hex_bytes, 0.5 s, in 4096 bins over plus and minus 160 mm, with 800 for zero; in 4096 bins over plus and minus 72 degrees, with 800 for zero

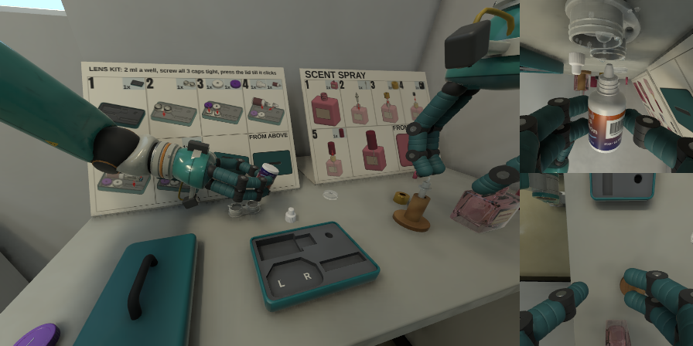R 228 86 181, 0 100 -1, -30 1 95, 32, tips 0 -25 145, 12 24 147, -12 24 147. L 3 150 283, 96 27 11, -11 0 99, 26, tips 0 22 145, 12 -21 147, -12 -21 146. Base. Head -14 26. Camera 216, 0 44 90, 100 0 0

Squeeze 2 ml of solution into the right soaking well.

800800800800800800BEA800800800800800800800800800800800800800800800E94800800800800800800800800800800800800800800
